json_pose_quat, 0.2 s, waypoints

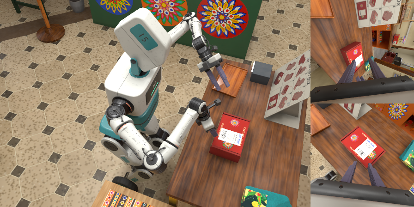R 492 -74 1001, 33 24 -91, 59 -81 0, 45. L 473 153 1082, 68 -39 -62, 67 -2 75, 50. Base. Camera 544 -918 2233, -25 57 -78, 93 37 -2
{"right": {"position": [0.492, -0.074, 1.001], "rotation": [0.066, -0.929, -0.304, -0.199], "gripper": 0.045}, "left": {"position": [0.473, 0.153, 1.082], "rotation": [0.409, 0.696, 0.570, 0.154], "gripper": 0.050}, "base": [0.000, 0.000, 0.000]}

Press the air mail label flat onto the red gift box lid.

{"right": {"position": [0.470, -0.104, 1.028], "rotation": [0.066, -0.929, -0.304, -0.200], "gripper": 0.050}, "left": {"rotation": [0.409, 0.696, 0.570, 0.155]}}
